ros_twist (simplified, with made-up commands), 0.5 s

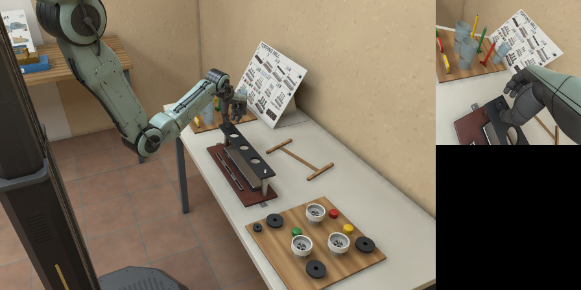R 596 262 135, -1 0 -100, 85 52 -1, 41, tips 16 25 148, 31 84 150, 8 85 149, -14 48 79. Base. Camera 55 -868 898, 32 75 -58, 92 -40 -2

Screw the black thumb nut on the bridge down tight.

twist: {linear: {x: -0.026, y: 0.043, z: -0.001}, angular: {x: 0.00, y: -0.01, z: 0.07}}
gripper: {position: 0.038}
thumb: {thumb_x: 0.004, thumb_y: 0.001, thumb_z: 0.000}
index: {index_x: -0.001, index_y: 0.002, index_z: 0.000}
middle: {middle_x: 0.000, middle_y: 0.000, middle_z: 0.000}
ring: {ring_x: 0.000, ring_y: 0.000, ring_z: 0.000}
cmd_vel: {linear: {x: 0.000, y: 0.000}, angular: {z: 0.002}}
